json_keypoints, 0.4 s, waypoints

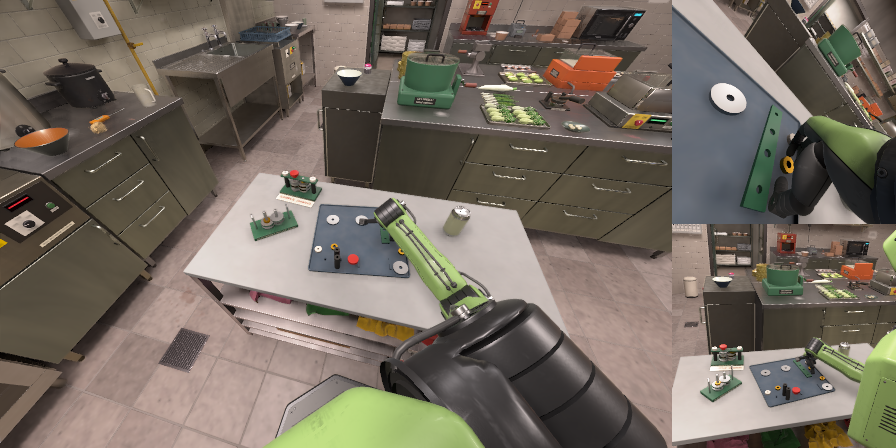R 471 -466 6, -18 -19 -97, 71 -70 1, 20, tips 17 23 106, 17 72 107, 6 43 74, -10 40 66. Head -28 49. Camera 119 -37 634, 58 -31 -75, -48 -88 0
{"arm": {"points": [492.3, -443.8, 121.5, 457.0, -452.4, 5.4, 485.1, -480.3, 5.7], "thumb": [17.2, 23.1, 106.1], "index": [16.9, 72.0, 107.1], "middle": [6.3, 43.4, 74.4], "ring": [-10.0, 40.4, 65.8]}, "head": [-0.495, 0.847]}

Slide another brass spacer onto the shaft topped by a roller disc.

{"arm": {"points": [484.3, -443.9, 129.9, 448.3, -450.4, 14.0, 474.3, -479.4, 14.0], "thumb": [17.1, 23.1, 106.1], "index": [16.9, 70.0, 107.2], "middle": [6.3, 43.4, 74.5], "ring": [-10.0, 40.5, 65.1]}}
